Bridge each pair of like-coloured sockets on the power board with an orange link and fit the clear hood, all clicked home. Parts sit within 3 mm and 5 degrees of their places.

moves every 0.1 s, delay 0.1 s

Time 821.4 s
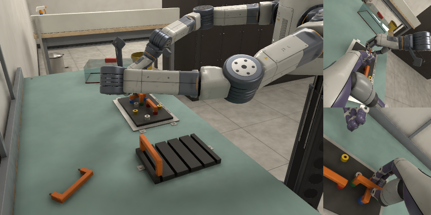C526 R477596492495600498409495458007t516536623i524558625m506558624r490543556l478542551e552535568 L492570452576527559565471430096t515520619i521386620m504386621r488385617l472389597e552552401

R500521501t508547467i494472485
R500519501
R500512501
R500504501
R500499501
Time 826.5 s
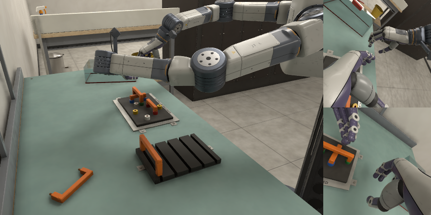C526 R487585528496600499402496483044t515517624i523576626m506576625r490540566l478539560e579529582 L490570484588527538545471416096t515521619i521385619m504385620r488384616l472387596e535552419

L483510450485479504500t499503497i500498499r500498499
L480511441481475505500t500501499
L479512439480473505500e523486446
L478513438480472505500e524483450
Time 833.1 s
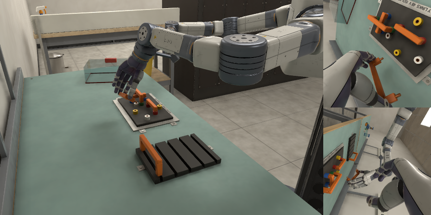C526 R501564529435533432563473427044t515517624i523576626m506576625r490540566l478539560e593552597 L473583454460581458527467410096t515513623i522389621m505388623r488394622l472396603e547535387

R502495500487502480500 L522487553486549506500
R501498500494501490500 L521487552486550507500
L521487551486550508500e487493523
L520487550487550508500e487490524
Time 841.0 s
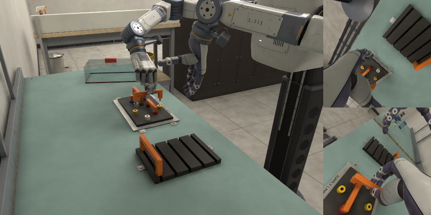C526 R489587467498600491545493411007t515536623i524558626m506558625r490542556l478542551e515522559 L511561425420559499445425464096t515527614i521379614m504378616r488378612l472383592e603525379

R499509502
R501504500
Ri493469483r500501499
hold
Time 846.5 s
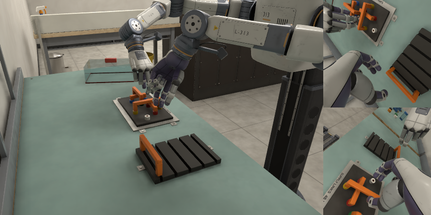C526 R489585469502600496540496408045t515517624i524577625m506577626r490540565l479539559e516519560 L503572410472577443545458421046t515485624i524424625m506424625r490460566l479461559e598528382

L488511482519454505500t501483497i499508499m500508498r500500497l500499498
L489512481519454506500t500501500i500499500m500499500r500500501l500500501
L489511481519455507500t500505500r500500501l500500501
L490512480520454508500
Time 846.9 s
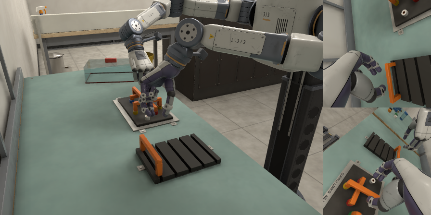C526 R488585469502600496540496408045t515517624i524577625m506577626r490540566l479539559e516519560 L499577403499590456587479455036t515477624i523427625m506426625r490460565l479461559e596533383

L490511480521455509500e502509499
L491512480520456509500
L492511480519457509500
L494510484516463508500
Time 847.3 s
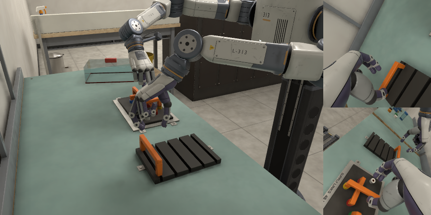C526 R489585469502600496540496408045t515517624i524577625m506577626r490540566l479539559e516519560 L496582396506599484599496510043t515482624i524424625m506423625r490460566l478461559e597537383

L496507488512474507500
L498504494507485504500
L499501497
hold
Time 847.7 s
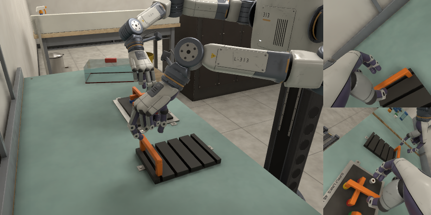C526 R489585469502600496540496408045t515517624i524577625m506577626r490540566l479539559e516519560 L495584392501600500591499541043t515482624i524424625m506423625r490460566l478461559e598541383

L500500500500500500500
hold
L500501500t500496501i500505500m500505500
L500504500
L500509500499500501500t500496500i500505500m500505500
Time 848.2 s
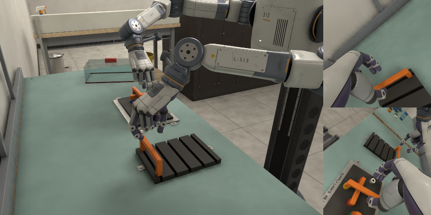C526 R489585469502600496540496408045t515517624i524577625m506577626r490540566l479539559e516519560 L494585392501600501591499542039t515480624i524427626m506426625r490460566l478461559e598541383

L499516500t500495500i500505500m500505500
L499521500t500495500i500505500m500505500
L499521500i500505500m500505500
L500519500t500495500i500506500m500505500
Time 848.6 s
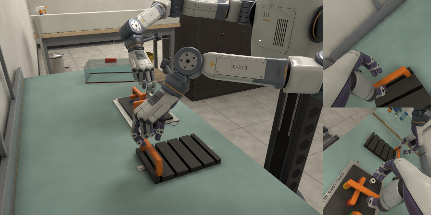C526 R489585469502600496540496408045t515517624i524577625m506577626r490540566l479539559e516519560 L494591392500600500591500542027t515475625i524433626m506433625r490460566l478461559e598543384

L500513500t500495500i500506500m500505500
L500508500t500495500i500506500m500505500
L500503500t500495500i500506500m500505500
Lt499495500i500506500m500505500
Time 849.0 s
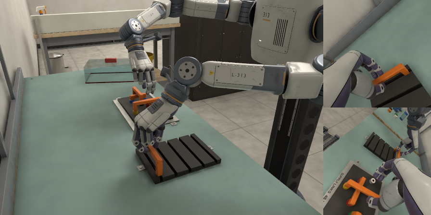C526 R489585469502600496540496408045t515517624i524577625m506577626r490540566l479539559e516519560 L494596392500600500591500542014t516469625i524440626m506439625r490460566l478461559e598546384

Lt499497500i500501500m500505500
Lt500498499i500503499m500501499
L500501500t502477491i497513495m499509495r500500499l501500499
Lt506457477i495523490m498519489r500500497l501500497
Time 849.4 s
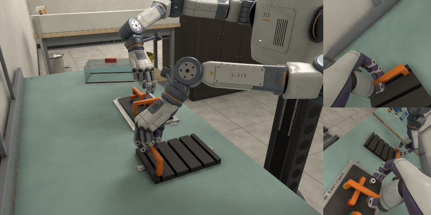C526 R489585469502600496540496408045t515517624i524577625m506577626r490540566l479539559e516519560 L494596392500600500591500542011t515468625i524442626m506442625r490460566l478461559e598546384

Lt509447464i493530484m498526484
Lr500500497l501500497
L500500501500501500500i492530483r500500497
Ll501499498
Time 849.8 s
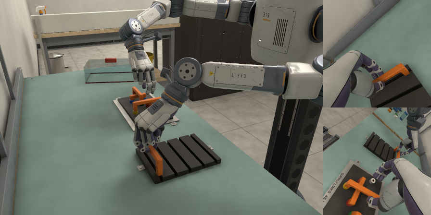C526 R488585469502600496540496408045t515517624i524577625m506577626r490540566l479539559e516519560 L494596392500600500591500542007t515465624i525443626m507443625r490460562l479461556e598546384

Lr500500497l500500498
R499500503500498503500 L501497500
R496499509501494507500 L501490501r500499497l500500498e500492498
R492498521502486515500 L499478506
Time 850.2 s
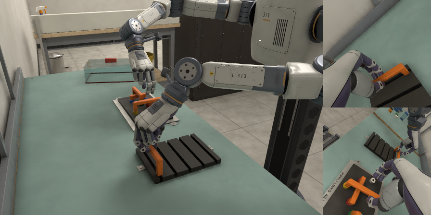C526 R488585470499600496541497409045t515517624i524577625m506577626r490540566l479539559e516519560 L494595392500600500591500541007t515465624i524443626m506443625r490460559l479461554e598546384

R488497536505477524500 L498465516
R484496547507470530500i500499500 L496459531r499499498l500499499
R481496552509466532500 L494458545
R479497554511463530500 L492466556e476484517
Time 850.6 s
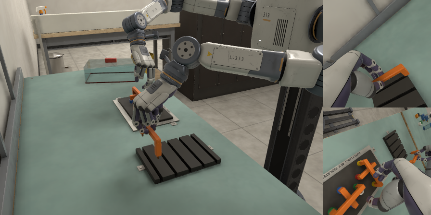C526 R481583484468595497565520427044t515517624i524576625m506577626r490540566l479539559e517515568 L493583400499600500591501541007t515465624i524443626m506443625r490459557l479460552e596541385

R478497556514461527500 L490477562r500498499l500499499e473487522
R476497557517459524500 L490488567e471493527
R476497557520459521500 L491495569e470496531
R474496558522459517500 L491499569e468498536
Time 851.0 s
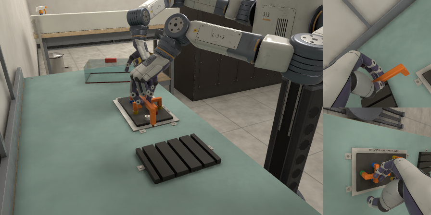C526 R471582505439578488578557474044t515517624i524576625m506577626r490540566l479539559e520510580 L489574425500600500591500541007t515465624i524443626m506443625r490457556l478459551e586536392

R473495560524458514500 L490502569501499499500e469499540
R472495560525458508500 L490508567e472503542
R471494560527458504500 L491514566e474505544
R469493560528458499500e503504508 L493521557e480509539
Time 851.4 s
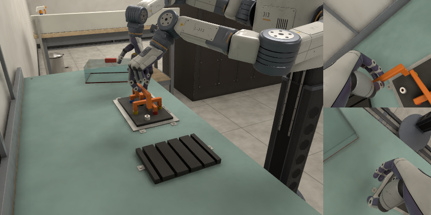C526 R460580528437574475564567537044t515517624i524576625m506577626r490540566l479539559e524508588 L485576451501600501591499542007t515465624i524443626m506443625r490457556l478459551e574536407

R468493560528459494500e500505503 L495525542e486511530
R467492561528460489500e497506497 L496524525
R467492560528462484500e493506488 L498519511
R467493558527464480500 L500510502
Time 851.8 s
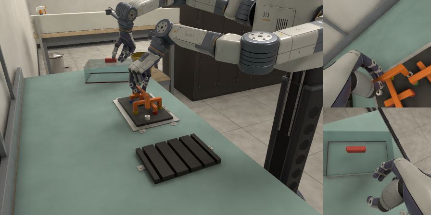C526 R448577552459588475533540586044t515517624i524576625m506577626r490540566l479539559e524509590 L483585467501600500591499542007t515465624i524443626m506443625r490457556l478459551e568540420

R467494556526467477500 L500504500
R472495546521473478500e486515465
R480496534515481483500e487517470 L500500500
R488498519509489489500
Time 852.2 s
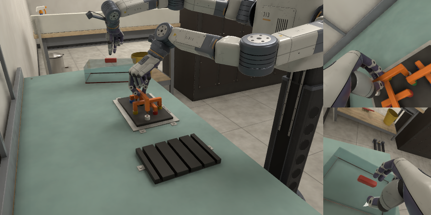C526 R438575573494600495499505600044t515517624i524576625m506577626r490540566l479539559e520513579 L483587467501600501591499542007t515465624i524443626m506443625r490457556l478459551e568541421

R495499508
hold
hold
hold
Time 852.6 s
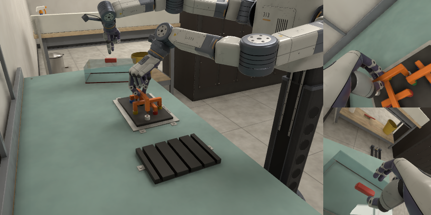C526 R436575576500600500493500600044t515517624i524576625m506577626r490540566l479539559e518516574 L483587467501600501591499542007t515465624i524443626m506443625r490457556l478459551e568541421

R499501500
hold
L500500500
L500502500500500501500
L500506500
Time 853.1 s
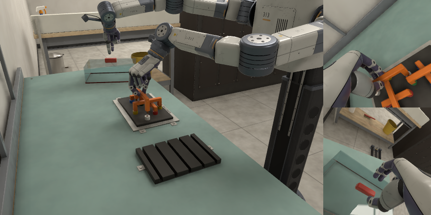C526 R436575576500600500493500600044t515517624i524576625m506577626r490540566l479539559e518517574 L483587467501600501591499542007t515465624i524443626m506443625r490457556l478459551e568541421

L500510499500499501500
L499509499500499501500
L499507499i493531482
L500504500
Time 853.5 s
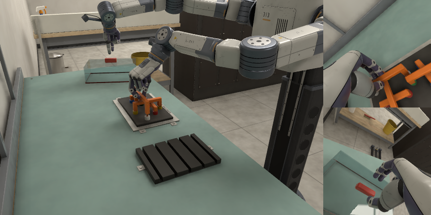C526 R436575576500600500493500600044t515517624i524576625m506577626r490540566l479539559e518517574 L483590467499600501590500543007t515465624i524443626m506443625r490457556l478459551e568543421

hold
hold
hold
L500506500
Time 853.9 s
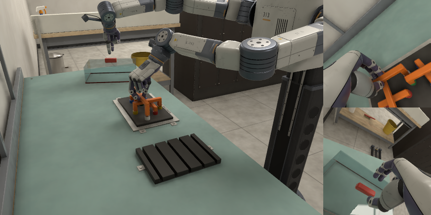C526 R436575576500600500493500600044t515517624i524576625m506577626r490540566l479539559e518517574 L482591467499600501590501543007t515465624i523443626m506443625r490457556l478459551e568544421

L500512500
L500516500
L500520500
L500521500t509449464i494530484
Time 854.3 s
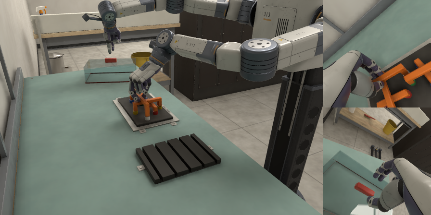C526 R437574576500600500493500600044t515517624i524576625m506577626r490540566l479539559e518517574 L482593467498600501590502543007t515465624i523443626m506443625r490457556l478459551e568545421

L500518499
L500511499
L500504499
L500499500
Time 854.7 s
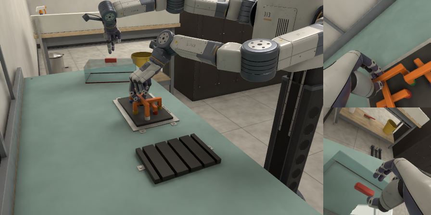C526 R437575577500600500493500600044t515517624i524576625m506577626r490540566l479539559e518517574 L482593467498600501590502543007t515465624i524443626m506443625r490457556l478459551e568546421

L500496500
L500495500
hold
R501499500
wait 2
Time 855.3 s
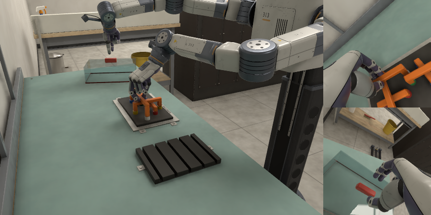C526 R436575576500600500493500600044t515517624i524576625m506577626r490540566l479539559e518517574 L482592467499600501590501543007t515465624i524443626m506443625r490457556l478459551e568545421

hold
R501504500t500505500i500496500m500495500 L500498500t504470487i497516494m499514493
R501509500 Lt500499500i500500501m500501500
R500516500i500496500m500495500 L500496500t500502500i500498500m500498500
R499520500t500504500i500496500m500494500 L500492500t500503499i499496499m500496499e499492499
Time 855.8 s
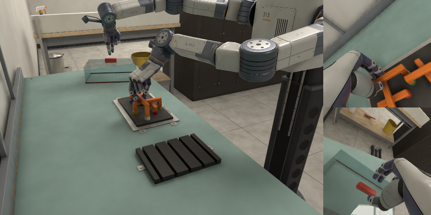C526 R436577576500600500493500600036t515521624i524572625m506572626r490540566l479539559e518517574 L482592467499600501590501543010t515467625i524442627m506442626r490457556l478459551e568545421

R500521499i500496500m500495500 L501484500t500508499i500489498m500490499r500501502l500501501
R500518499t500504500i500496500m500494499 L501477500t500518499i500480498m500481500r500504504l501502505
R500512500t500504500i500496500m500494500 L501476500t500514501i500485500m500486501r500501505
R500508500t500504500i500496500 L500480500t500507500r500501503
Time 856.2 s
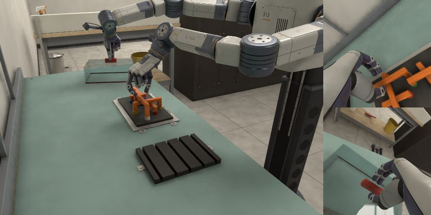C526 R436585576500600500493500600026t515525624i524567625m506565625r490540566l479539559e517521573 L482585467499600501590501543038t515480624i524427625m506427625r490459559l478460554e568541420

Rt500504500i500496500m500495500 L500489500i500499500m500499500r500499504l500500502
Rt500504500i500496500m500495500 Lt500499500i500501500l500500502
Rt500504500i500496500m500499500 Lr500499503
Rt500504500i500496500m500500499 Lr500500502l500500502
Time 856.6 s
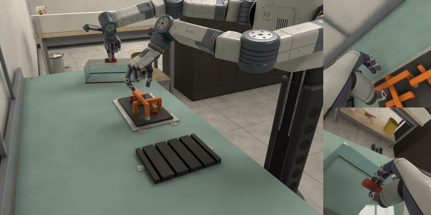C526 R436586576500600500493500600017t515530624i524562625m506561626r490540566l479539559e517522573 L482581467499600501590501543045t515483624i523424625m506424625r490459563l478461557e567539420

Rt500504500i500496500
Rt500505500i500501500 Lr500501501l501500502
Rt500501500i500499500 Lr500501501
Rt500507497i499495498m500495498r500500499l500500499
Rt501513495i498490497m500492497r500500497l501500497
Rt501517494i498489496m500490496
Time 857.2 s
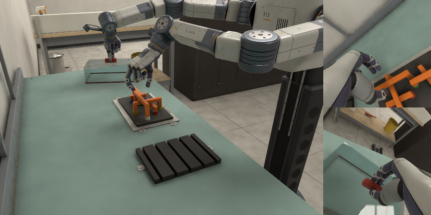C526 R436586576500600500493500600012t515534624i524561625m506561625r490540565l479539559e517522573 L482581467499600501590501543044t515483624i523424625m506424625r490460566l479461560e567539420

Rr500500497l501501497
R500496500i499491497m499492497r500500497l501500497 L503500497500501500500
R500491500r500500497l500500498 L509500492500503500500
R503479495501497500500t502517494r500500497l500500498 L519500481500506500500
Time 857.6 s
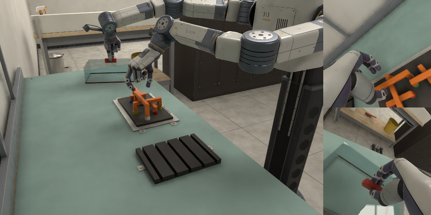C526 R436586576500600500493500600011t515534624i524560625m506560625r490540561l480539555e517522573 L483581466499600501591501542044t515483624i523424625m506424625r490460566l479461560e568539420

R507465487501493501500 L532499470500510500500e524500454
R513454476500487501500r500501497l500501498 L542499461500513500500
R518452465500481500500 L547499457500515499500
R522456456500476499500 L546500457500515499500
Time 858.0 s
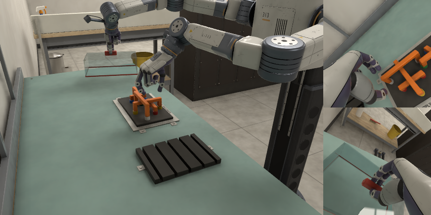C526 R439573570499600501481499598011t516534624i524560625m506560625r490540558l479540553e519514577 L496581455499600500596501529044t515483624i523424625m506424625r490460566l479461560e576540404

R524464450500472499500r499501499l500501499 L544500458500515499500
R525474447500470500500 L538501465500513499500e545500461
R527482443499468500500 L527500475500509499500e533498474
R528490441499467500500r500501499l500501499 L516500486500505499500e519497486
